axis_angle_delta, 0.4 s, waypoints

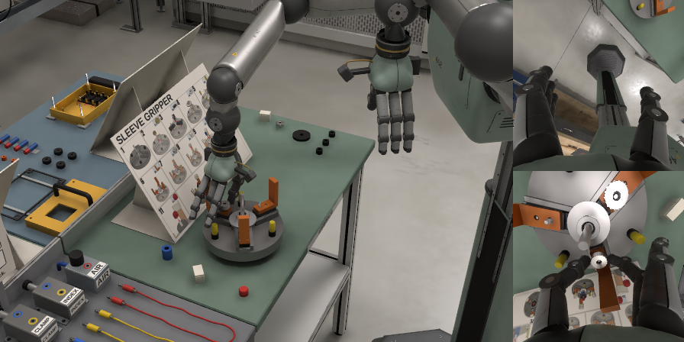R 596 -102 99, 2 3 -100, 74 67 4, 24, tips 0 -21 144, 23 85 143, 0 21 146, -23 87 141. L 311 131 439, 0 0 -100, 0 -100 0, 126, tips 0 76 145, 23 -74 147, 0 -74 147, -23 -74 147. Base. Camera 697 1176 1119, -11 -80 -59, -99 14 -1

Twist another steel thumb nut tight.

right position: 0.1 -0.1 0.1; rotation: 0.00 -0.01 1.00 41.1; gripper: 2.1; thumb: 0.0 0.1 0.1; index: 0.0 1.8 -1.4; middle: 0.0 -0.2 0.0; ring: 0.0 1.5 -1.2
left position: 0.0 0.0 0.0; rotation: -0.27 0.94 -0.22 0.1
base: 0.0 0.0 0.0
